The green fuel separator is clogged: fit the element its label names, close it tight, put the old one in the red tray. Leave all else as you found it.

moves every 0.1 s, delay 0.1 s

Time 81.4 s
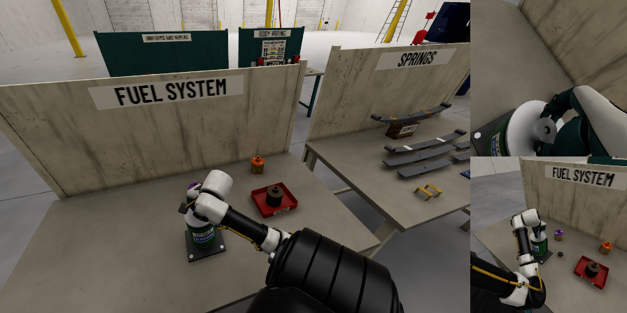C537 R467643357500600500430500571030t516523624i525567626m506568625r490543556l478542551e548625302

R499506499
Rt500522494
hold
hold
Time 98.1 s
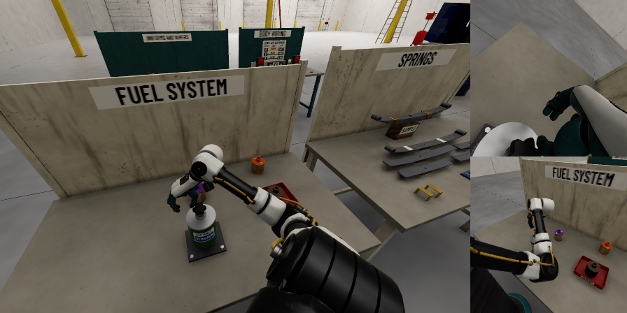C537 R457636359500600500403500478033t513529622i523577626m507577626r490540566l478539560e542612323

R519500493t502484502
R515499486t505488501
R509499481t508493501
R503499479t509498501
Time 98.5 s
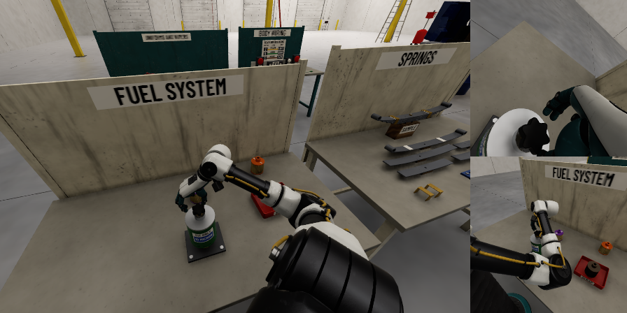C537 R463637357500600500403500477052t508510624i523577626m507577626r490540566l478539560e554603325

R496499480t509503501
R491499483t507507500
R484499489t505509500
R480499496t502511500
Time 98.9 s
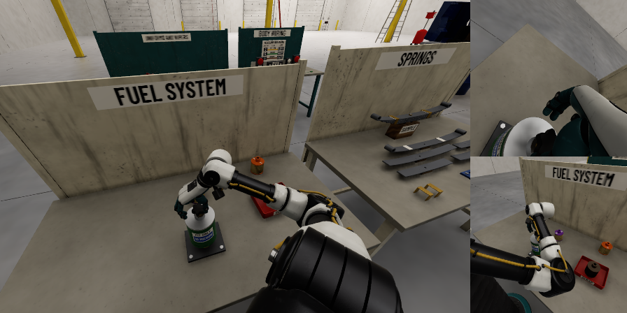C537 R462637350500600500403500478055t517507625i523577626m507577626r490540566l478539560e553607323

R478499503t500511500
R479499510t496511499
R485499517t494509499
R493500521
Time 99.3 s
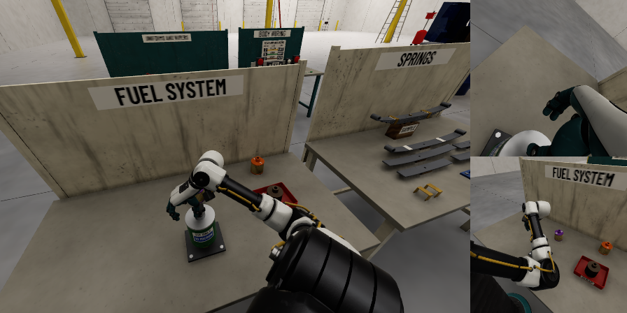C537 R456637351500600499402500478045t524517624i523577626m507577626r490540566l478539560e543615320

R504500522t491499500
R512500520t490494501
R518500515t491490501
R521501507t495485502
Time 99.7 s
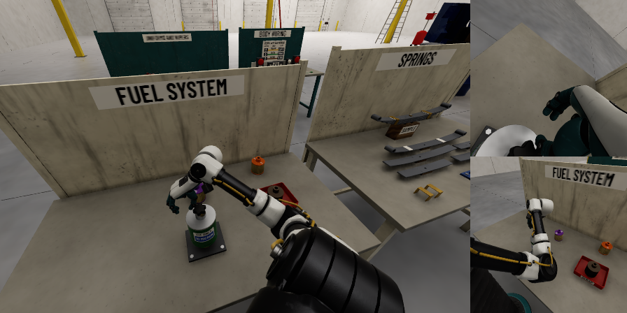C537 R457636358500600500403500478033t513530622i523577626m507577626r490540566l478539560e543611324

R521501497t500483502
R518499490t503485502
R512499487t507490501
R505498488t509495501
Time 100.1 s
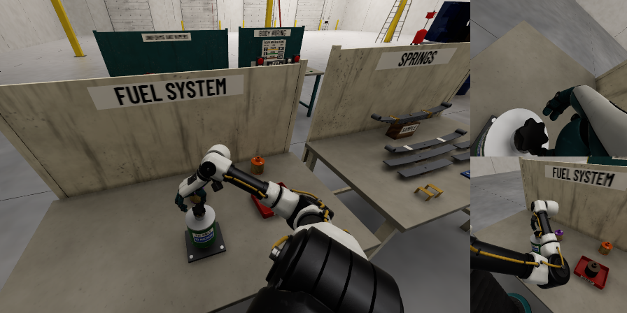C537 R463637358500600500403500477049t507514624i523577626m507577626r490540566l478539560e552605325

R501498491t509500501
Rt508504500
Rt507507500
R499499500t504509500
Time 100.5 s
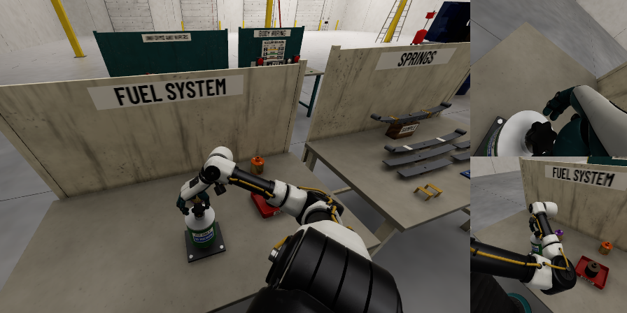C537 R464637355500600500403500478056t515506625i523577626m507577626r490540566l478539560e555603325

Rt501510500
Rt499511500
Rt498511499
R499499500500507500500t498512499
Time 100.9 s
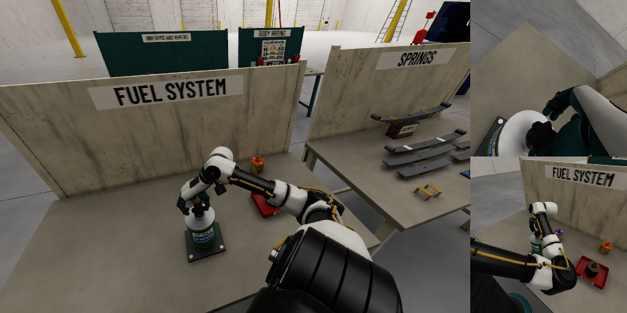C537 R464637355500600500403500478052t519510625i523577626m507577626r490540566l478539560e555602326

R501500501500518500500t497512499
R503500501501526500500t497513499
R503499501501530500500t498508499i500498500m500498500
R503499500501527500500t500501500i500488500m500488500
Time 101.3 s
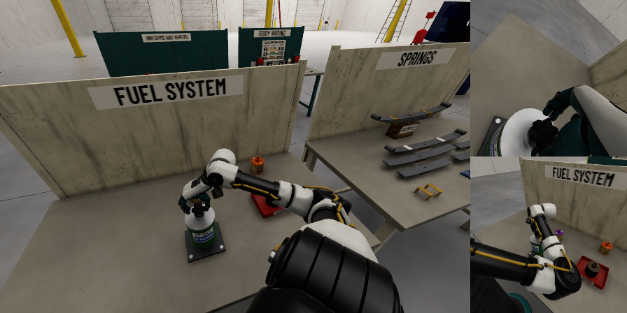C537 R466637356501600500400501501046t515516624i523577626m507577626r490540566l478539560e562599324

R502499500500522500500t501507499i500496499m500496498r500500499l500500499
R501499501500513500500t502518497i499492498m499493497r500500497l500500497
R502500501500507500500t503528492i498487496m499488494l501500497
R501499501501507500500t503528492i498486496m499486495r500500497
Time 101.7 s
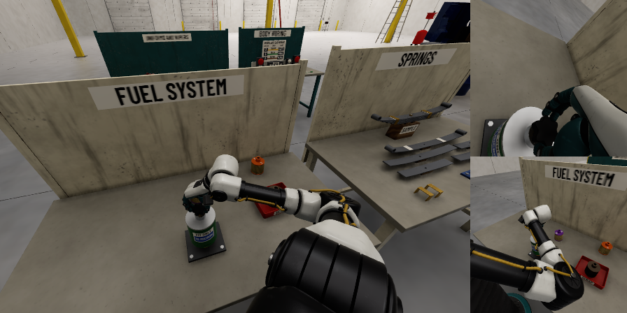C537 R467637356500600499403500526039t515520624i524574625m507574625r490540565l478539558e565599323

R500499501501514500500t503529492i498483496m499483495r500500497l501501498
R500499501501524499500t502527492i498482496l501501498
R500499501501534499500t502528492r500500497l500500498
R500499501501541499500l500500498
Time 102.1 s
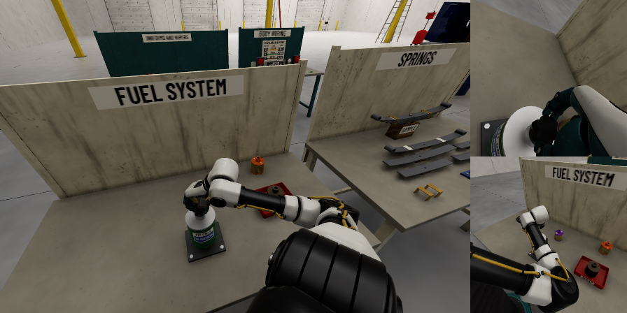C537 R467637356500600500409500541037t515522624i524574625m506574625r490540561l479540555e563605319

R501499502501543500500r500501497l500500498
R501499501501543499500
R502499501500544499500t502529491r500501498l500501498
R502499500500544499500
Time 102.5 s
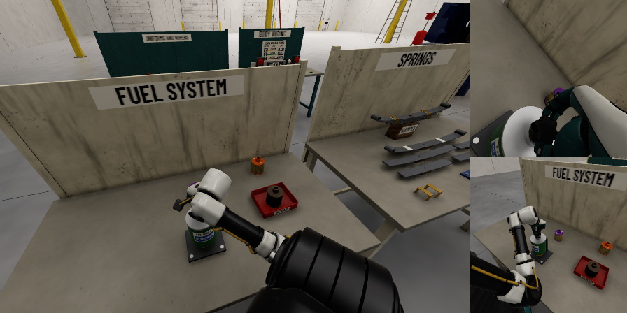C537 R467637357499600500449500586037t514521624i524573625m507574625r490541558l479540553e533632296

R502499500500537499500i498485496r499501499
R503499500501527498500
R504499499501515498500t511530491i498487497r500501499l500501499
R504499499
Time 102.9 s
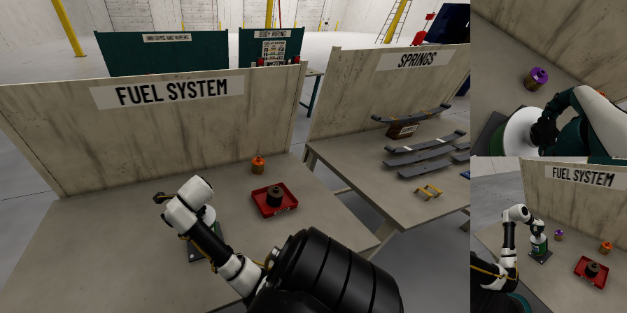C537 R467637357499600500487500599037t507521623i524570625m508575626r490542557l478541552e519635288

Rt514530491i498489497m498481493r500501499
hold
Rt513527493i498489498m498482494
Rt506513498i499495499m498492498
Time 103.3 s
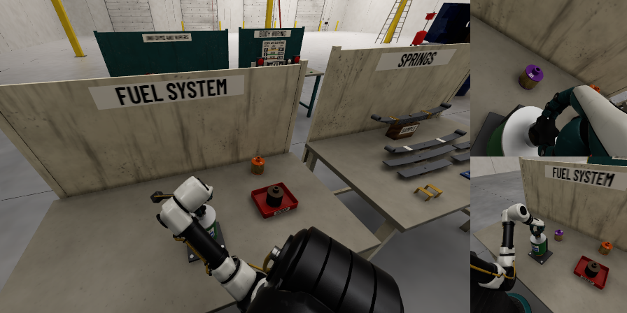C537 R467637357500600500491499600037t509521624i524571625m509575626r490543556l478542551e517635286

Rt498500500i500499500m500501500
Rt496497500i500501500m501505501
Rt496495500i500503500m501507501
Rt501490500i499508500m500510500r500499502l500499501
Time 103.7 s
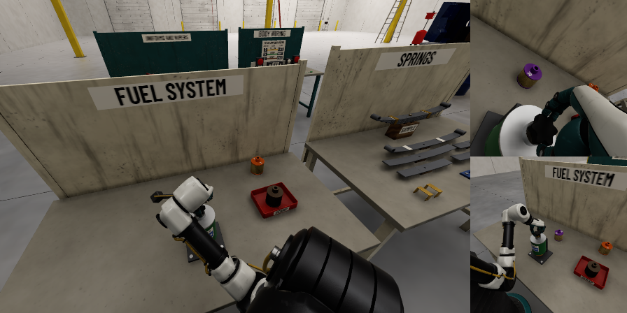C537 R467637357500600500492500600040t509519624i525573625m508576626r490543556l478542551e516635286

Rt504493500i499510500m499505499r500498506l501498505
Rt505497500i499505500m499501499r500499504l500498504
Rt504499500i500502500m499500499r500498504l501498504
R500495499500498500500t503487500i500512500m499512500r500499505l501498503
